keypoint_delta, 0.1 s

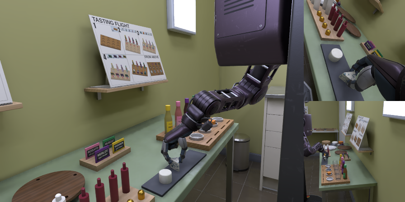R 59 293 571, 0 100 0, -99 0 12, 18, tips 13 23 104, 21 54 105, 6 53 105, -8 34 50, -18 33 45. Base. Camera 1178, -1 18 98, 100 4 0

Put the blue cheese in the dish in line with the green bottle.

R505484509486500500515500498t501512497i499493498m500494498r500501498l500500499 B500500500
